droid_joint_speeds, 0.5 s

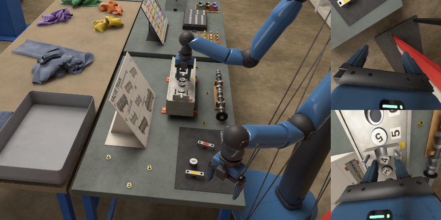R joints 25 15 92 0 -107 -96, 484 -406 141, 0 0 -100, -94 33 0, 46. L joints 15 27 85 0 -112 18, 574 348 209, 2 0 -100, -55 83 -1, 94. Torso joints 806. Base. Camera 947 931 1057, -21 -75 -63, -97 24 4

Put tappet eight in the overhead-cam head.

[-0.52, -0.28, 0.54, 0.00, -0.22, 0.52, 0.51, 0.00, 0.00, 0.00, 0.00, 0.00, 0.00, 0.00, 0.000, 0.000, 0.000, 0.000]
